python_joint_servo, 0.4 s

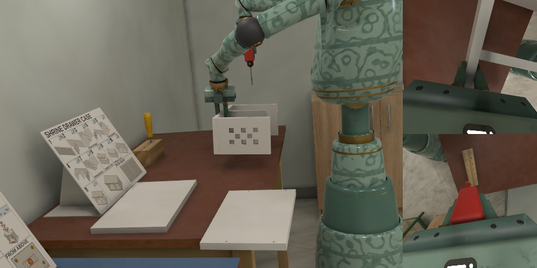R joints 78 70 -72 106 127 -119 -15, 413 -386 1187, -1 -1 -100, 100 0 -1, 42. L joints 72 16 -100 73 100 -68 -14, 484 37 971, 4 -22 -97, -100 1 -5, 17. Torso joints 505. Base. Camera 147 1802 1297, 23 -95 -21, -97 -21 -11
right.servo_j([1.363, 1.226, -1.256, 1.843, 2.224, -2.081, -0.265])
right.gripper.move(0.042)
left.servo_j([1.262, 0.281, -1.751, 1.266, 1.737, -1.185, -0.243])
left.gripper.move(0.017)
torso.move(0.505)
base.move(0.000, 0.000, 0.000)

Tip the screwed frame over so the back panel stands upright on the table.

right.servo_j([1.364, 1.230, -1.255, 1.847, 2.227, -2.081, -0.264])
right.gripper.move(0.032)
left.servo_j([1.263, 0.287, -1.740, 1.266, 1.770, -1.195, -0.258])
left.gripper.move(0.000)
base.move(0.000, 0.000, -0.001)
